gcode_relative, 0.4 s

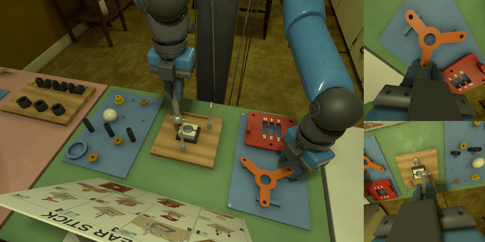R 382 -20 201, 0 -1 -100, 0 -100 1, 14. L 430 302 52, 0 0 -100, -80 -60 0, 38. Base. Camera 738 123 558, -59 -22 -77, -28 96 -6

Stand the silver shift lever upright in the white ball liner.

T1 G91 G1 X-9.7 Y22.7 Z-37.2 A0.0 B0.0 C0.0 S7.1
